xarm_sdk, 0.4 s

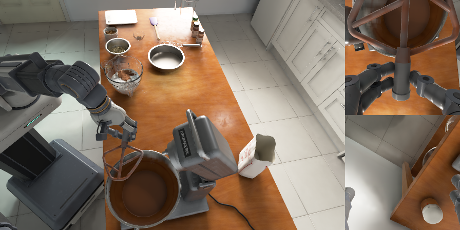R 681 -134 183, 0 0 -100, 19 98 0, 126, tips 0 -75 146, 12 74 147, -12 74 147. L 605 219 319, 28 13 -95, -83 -46 -31, 15, tips 0 16 144, 12 -17 146, -12 -17 146. Camera 857 20 906, -24 50 -83, 84 54 8
right.set_servo_cartesian([681.4, -134.2, 182.6, -180.0, -0.2, 168.9])
right.set_gripper_position(850)
right.move_thumb(0.0, -74.9, 145.6)
right.move_index(11.5, 73.6, 146.7)
right.move_middle(-11.5, 73.6, 146.7)
left.set_servo_cartesian([605.0, 218.7, 318.9, -162.2, -1.4, -61.4])
left.set_gripper_position(104)
left.move_thumb(0.0, 15.8, 144.5)
left.move_index(11.5, -16.7, 146.1)
left.move_middle(-11.5, -16.9, 146.2)

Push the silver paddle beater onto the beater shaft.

right.set_servo_cartesian([681.4, -134.3, 182.6, -180.0, -0.2, 168.9])
left.set_servo_cartesian([622.9, 204.0, 326.4, -159.5, 4.0, -78.0])
left.set_gripper_position(4)
left.move_thumb(0.0, -10.5, 130.1)
left.move_index(11.5, 5.3, 136.1)
left.move_middle(-11.5, 5.9, 136.3)
